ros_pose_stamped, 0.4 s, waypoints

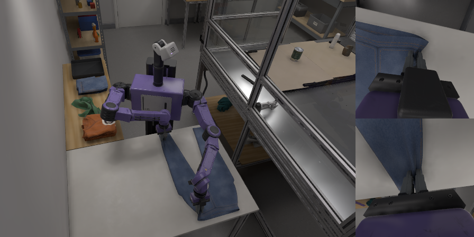R 237 65 15, 1 1 -100, 40 -92 0, 11. L 718 319 18, 25 11 -96, 39 -92 0, 12. Base. Camera 1365 154 1329, -71 0 -70, -8 99 7
right_pose: {position: {x: 0.2374, y: 0.0654, z: 0.0150}, orientation: {x: -0.979, y: -0.202, z: -0.004, w: 0.002}}
right_gripper: {position: 0.0111}
left_pose: {position: {x: 0.7184, y: 0.3194, z: 0.0179}, orientation: {x: -0.970, y: -0.199, z: -0.136, w: 0.027}}
left_gripper: {position: 0.0120}
base: {forward: 0.0000, left: 0.0000, turn_left: 0.000}

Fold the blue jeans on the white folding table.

right_pose: {position: {x: 0.2361, y: 0.0689, z: 0.0120}, orientation: {x: -0.979, y: -0.202, z: 0.000, w: 0.000}}
right_gripper: {position: 0.0053}
left_pose: {position: {x: 0.7175, y: 0.3245, z: 0.0149}, orientation: {x: -0.969, y: -0.202, z: -0.136, w: 0.027}}
left_gripper: {position: 0.0058}
base: {forward: 0.0000, left: 0.0000, turn_left: 0.001}
